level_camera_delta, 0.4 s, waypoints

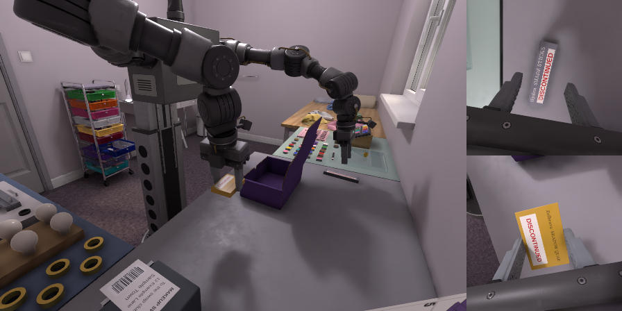R -9 291 506, 9 98 18, 88 0 -47, 55. L 461 349 817, 16 98 -12, -58 0 -81, 62. Base. Camera 1197, 1 39 92, 100 -2 0

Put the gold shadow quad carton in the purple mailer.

R595504634500505500494 L500500500 B500500500
